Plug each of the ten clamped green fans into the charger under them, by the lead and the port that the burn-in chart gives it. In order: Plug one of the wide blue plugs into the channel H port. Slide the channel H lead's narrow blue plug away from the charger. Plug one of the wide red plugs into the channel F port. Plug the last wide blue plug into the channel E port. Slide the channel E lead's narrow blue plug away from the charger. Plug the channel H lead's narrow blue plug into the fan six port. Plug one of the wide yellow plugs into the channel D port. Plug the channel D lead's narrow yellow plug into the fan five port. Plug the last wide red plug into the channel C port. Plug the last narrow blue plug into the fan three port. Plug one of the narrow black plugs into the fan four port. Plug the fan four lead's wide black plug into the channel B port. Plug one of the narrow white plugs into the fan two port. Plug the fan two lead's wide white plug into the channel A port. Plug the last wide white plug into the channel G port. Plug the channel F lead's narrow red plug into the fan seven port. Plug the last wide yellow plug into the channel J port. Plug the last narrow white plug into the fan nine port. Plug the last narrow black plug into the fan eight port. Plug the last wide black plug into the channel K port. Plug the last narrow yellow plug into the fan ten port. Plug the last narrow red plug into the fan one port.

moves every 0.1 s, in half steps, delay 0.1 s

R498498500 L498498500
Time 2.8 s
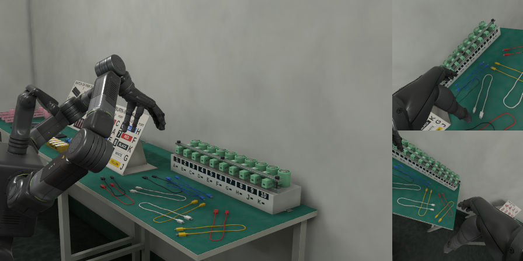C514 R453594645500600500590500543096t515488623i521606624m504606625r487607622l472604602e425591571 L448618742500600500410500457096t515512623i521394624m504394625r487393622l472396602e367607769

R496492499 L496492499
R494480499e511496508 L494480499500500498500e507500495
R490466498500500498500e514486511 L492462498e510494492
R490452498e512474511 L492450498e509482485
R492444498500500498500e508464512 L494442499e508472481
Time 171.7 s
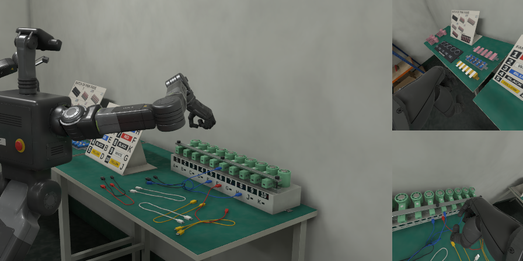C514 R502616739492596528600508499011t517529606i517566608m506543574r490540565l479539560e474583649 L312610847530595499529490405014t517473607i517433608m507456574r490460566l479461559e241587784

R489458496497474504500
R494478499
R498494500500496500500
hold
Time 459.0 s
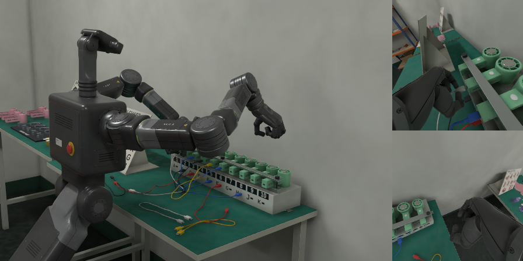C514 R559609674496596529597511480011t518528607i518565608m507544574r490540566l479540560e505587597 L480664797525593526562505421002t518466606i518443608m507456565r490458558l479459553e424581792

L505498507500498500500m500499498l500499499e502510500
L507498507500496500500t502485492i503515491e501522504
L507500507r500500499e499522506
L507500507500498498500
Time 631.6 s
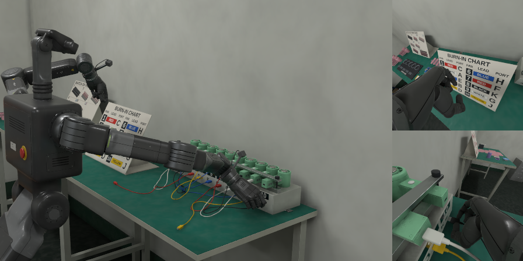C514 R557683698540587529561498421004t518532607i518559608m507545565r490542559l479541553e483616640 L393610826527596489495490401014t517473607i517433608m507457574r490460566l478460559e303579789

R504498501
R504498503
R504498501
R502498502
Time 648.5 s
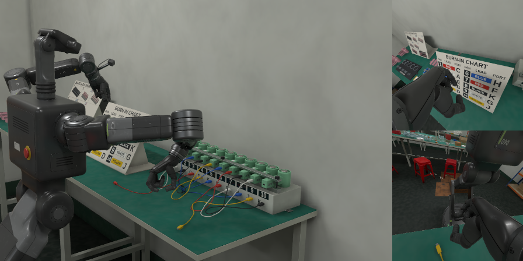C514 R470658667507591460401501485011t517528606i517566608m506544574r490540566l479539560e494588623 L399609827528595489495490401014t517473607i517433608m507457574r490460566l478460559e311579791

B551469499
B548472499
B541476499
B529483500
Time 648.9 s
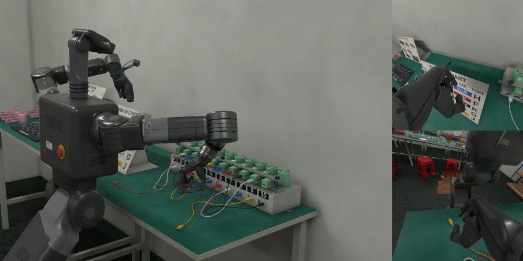C514 R496659669506591459401500486011t517528606i517566608m506544574r490540566l479539560e518588626 L426610830527596489495490401014t517473607i517433608m507457574r490460566l478460559e335579794

B517491500
hold
hold
hold
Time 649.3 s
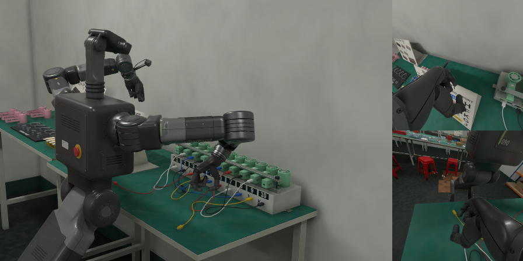C514 R506659671506591459401500486011t517528606i517566608m506544574r490540566l479539560e527588627 L436610831527596489495490401014t517473607i517433608m507457574r490460566l478460559e344580795

hold
hold
hold
hold
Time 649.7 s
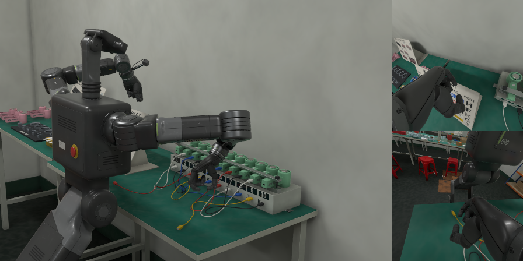C514 R504659671506591459401500486011t517528606i517566608m506544574r490540566l479539560e527588627 L434610832527596489495490401014t517473607i517433608m507457574r490460566l478460559e344579795

hold
R496498497500502500500
R491504496500510500500
R481512492500520500500
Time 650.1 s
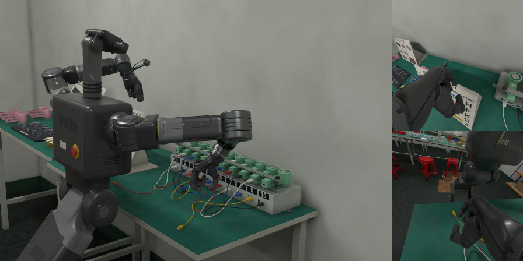C514 R504659671506591459401500486011t517528606i517566608m506544574r490540566l479539560e527588627 L434610832527596489495490401014t517473607i517433608m507457574r490460566l478460559e344579795

R468520488500536500500
R458524486502546500500
R454530485502552500500
R452532484502552500500
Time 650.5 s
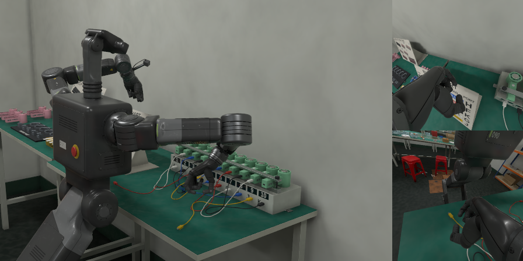C514 R499662670498591459400500507011t517528606i517566608m506544574r490540566l479539560e526590621 L434610832527596489495490401014t517473607i517433608m507457574r490460566l478460559e344579795

R454538485500552500500
R454546487500552500500
R463552489502542500500
R475554491502528500500
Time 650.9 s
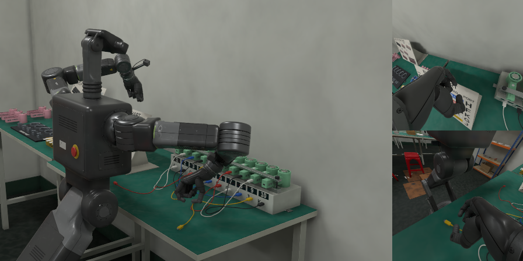C514 R489670667484591462409501541011t517528606i517566608m506544574r490540566l479539560e524594610 L434610831527596489495490401014t517473607i517433608m507457574r490460566l478460559e344579795

R487546495502514500500
R496534497
R500518500
hold
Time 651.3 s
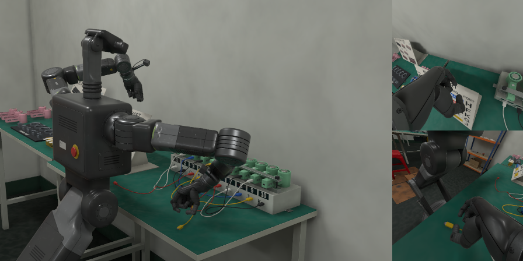C514 R486679666479591465415500552011t517528606i517566608m506544574r490540566l479539560e523598607 L434610831527596489495490401014t517473607i517433608m507457574r490460566l478460559e344579795

hold
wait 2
R499510496
R498524491500502500500e501504504
R494538489
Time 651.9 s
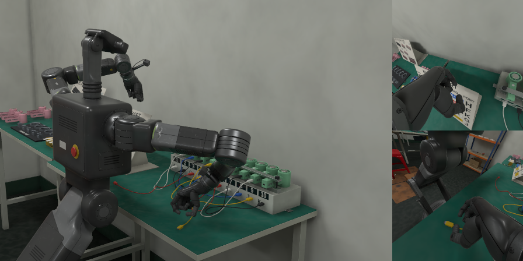C514 R486681666479591465415500552011t517528606i517566608m506544574r490540566l479539560e523599607 L434610831527596489495490401014t517473607i517433608m507457574r490460566l478460559e344579795

R496542489
R496538491
R497528493
R498518498
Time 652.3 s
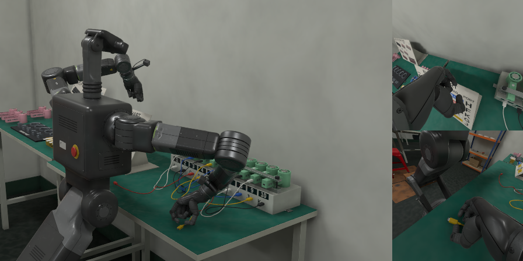C514 R485688664478591465415500553011t517528606i517566608m506544574r490540566l479539560e523602608 L434610831527596489495490401014t517473607i517433608m507457574r490460566l478460559e344579795

R500512498500502500500
R500506500
hold
hold
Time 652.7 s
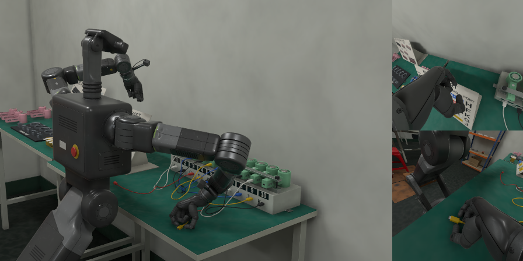C514 R484691664478591465415500553011t517528606i517565608m506544574r490540566l479539560e523603609 L434610831527596489495490401014t517473607i517433608m507457574r490460566l478460559e344579795

Rt500500501
hold
Rt500505501i501495501
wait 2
Ri500495500
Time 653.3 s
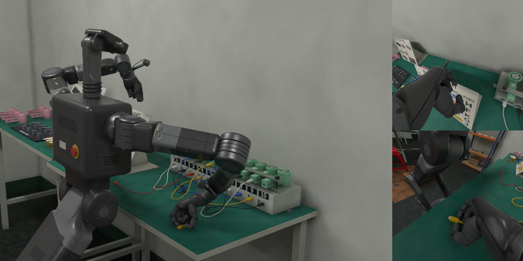C514 R484691664478591466416500553005t518532607i518561608m506544574r490540566l479539560e523603609 L434610831527596489495490401014t517473607i517433608m507457574r490460566l478460559e344579795

Rt499502500i500495500
Ri500495500
Rt499499499i500499499
Rt500501498i501497498m500500499r500500499l500500499
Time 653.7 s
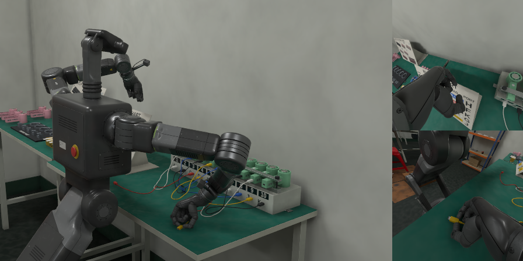C514 R484691664478591466416500554003t518533607i518558608m506544574r490540566l479539560e523603609 L434610831527596489495490401014t517473607i517433608m507457574r490460566l478460559e344579795

Rt500504497i501495497m500500497r500500497l500500497
Rt501506497i501494497l501500497
Rm500500497r500500497
Rt500506498i501493497m500500497r500500497l501501498
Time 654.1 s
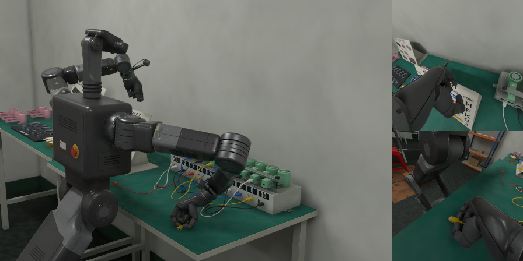C514 R484691664478591466415500553002t518534605i519557607m506544571r490540563l479539557e523603609 L434610831527596489495490401014t517473607i517433608m507457574r490460566l478460559e344579795

Rm500500497l500500498
Rm500500497r500500497l500500498
Rm500500497r500500497l500500498
hold
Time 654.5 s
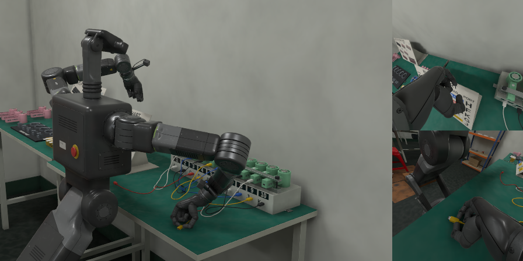C514 R484691664478591466415500553002t518534606i519557608m506544568r490540560l479539555e523603609 L434610831527596489495490401014t517473607i517433608m507457574r490460566l478460559e344579795

R500498498m500500497r500501497l500501498
R500492498
R500484498
R500474498t500504498i501495497m500501498r499501499l500501499
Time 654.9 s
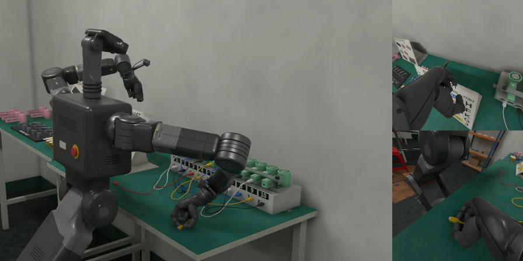C514 R484690664478591465416500554001t518534606i518557608m506544564r490541557l479540552e523603609 L434610831527596489495490401014t517473607i517433608m507457574r490460566l478460559e344579795

R500462498t500502499i500497498m500501499r499502499
R500456500m500501501r500501500l500501500
R500458500m500500502r500500501
R500466498l501500501
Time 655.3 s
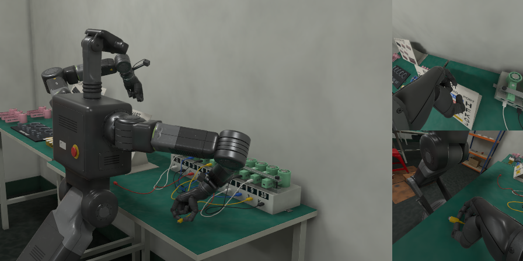C514 R484683664478591466416500553002t518534606i518558608m506545564r490542557l478541552e522600606 L434610831527596489495490401014t517473607i517433608m507457574r490460566l478460559e344579795

R500480498
hold
hold
hold
hold
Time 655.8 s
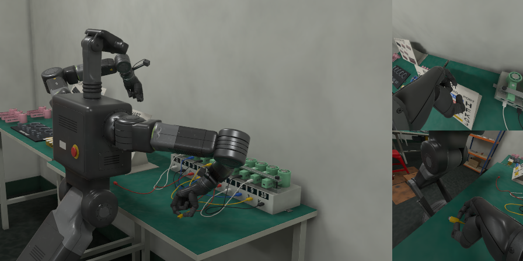C514 R484680664478591465416500554002t518534606i518558608m506544565r490542558l479541552e522598605 L434610831527596489495490401014t517473607i517433608m507457574r490460566l478460559e344579795

R504476501500496500500
R507452504500490500500
R518422510500478500500
R528408514500464500500i501496498m500500501r500500501l500499501e510460531
R539414518500450502500e517458556
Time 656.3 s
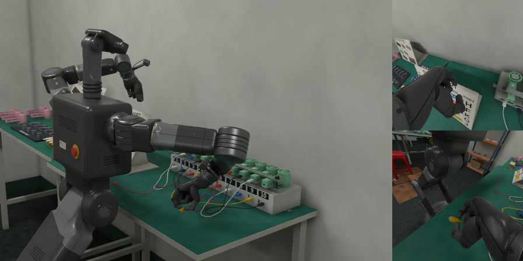C514 R486673665481591464412500548002t518534606i518558608m506544565r490542558l479541552e522595605 L434610831527596489495490401014t517473607i517433608m507457574r490460566l478460559e344579795

R545436521498444502500
R549462522496440501500t501503498i501495497m500500499r500501499l500501499
R549476522498440502500t501504498i501494497m500500498r500501498l500501498
R547490519498440502500t501505498
